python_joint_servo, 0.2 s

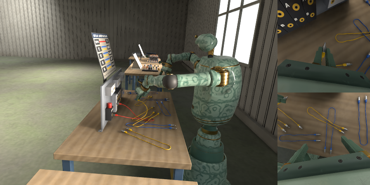R joints 9 100 5 138 112 -78 50, 387 -324 1068, 38 15 -91, 38 -93 1, 110. L joints 93 16 -99 85 85 -57 45, 582 -36 958, 39 -41 -83, -72 -69 0, 13. Torso joints 331. Base. Camera 494 1472 1429, 5 -96 -27, -100 -6 4
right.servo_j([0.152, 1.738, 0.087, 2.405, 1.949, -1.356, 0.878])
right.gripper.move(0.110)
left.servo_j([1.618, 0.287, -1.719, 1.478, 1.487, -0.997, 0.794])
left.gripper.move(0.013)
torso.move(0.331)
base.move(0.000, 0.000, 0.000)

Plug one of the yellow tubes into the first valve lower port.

right.servo_j([0.151, 1.739, 0.088, 2.405, 1.948, -1.355, 0.879])
left.servo_j([1.632, 0.294, -1.737, 1.470, 1.435, -1.048, 0.987])
left.gripper.move(0.000)
